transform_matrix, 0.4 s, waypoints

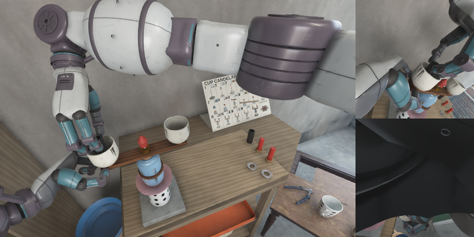R 748 163 397, 1 1 -100, -87 50 0, 34, tips 22 30 153, 33 85 155, 9 85 154. L 749 166 291, -25 -90 -37, -96 27 -1, 19, tips 24 -30 134, 25 -85 136, 9 -55 78. Camera 374 142 652, 69 -41 -59, -57 -82 -10
right matrix: -0.501 -0.865 0.006 0.748 -0.865 0.501 0.011 0.163 -0.012 0.001 -1.000 0.397; gripper: 0.034; thumb: 0.022 0.030 0.153; index: 0.033 0.085 0.155; middle: 0.009 0.085 0.154
left matrix: -0.104 -0.963 -0.247 0.749 -0.355 0.268 -0.896 0.166 0.929 -0.006 -0.369 0.291; gripper: 0.019; thumb: 0.024 -0.030 0.134; index: 0.025 -0.085 0.136; middle: 0.009 -0.055 0.078

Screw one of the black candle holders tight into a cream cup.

right matrix: -0.508 -0.861 0.006 0.747 -0.861 0.508 0.009 0.161 -0.011 -0.001 -1.000 0.396; gripper: 0.025; thumb: 0.022 0.034 0.153; index: 0.033 0.079 0.154; middle: 0.009 0.080 0.154
left matrix: -0.105 -0.963 -0.247 0.749 -0.355 0.268 -0.896 0.166 0.929 -0.007 -0.370 0.291; gripper: 0.005; thumb: 0.025 -0.040 0.130; index: 0.027 -0.074 0.131
